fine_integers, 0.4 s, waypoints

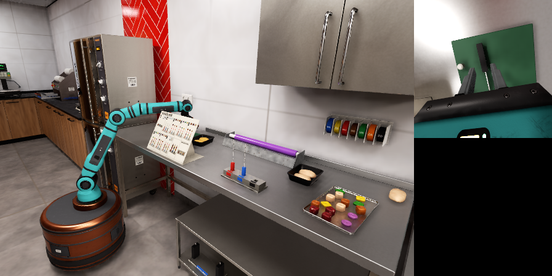R 834 -192 66, -8 33 -94, 97 24 0, 34. Base. Camera -46 -1929 602, 53 79 -31, 84 -55 1
83445,-19161,6551,-17656,-22450,-3087,3376,0,0,0

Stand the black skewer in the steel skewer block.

83561,-19135,2442,-17641,-22453,-3143,3377,-3,21,1
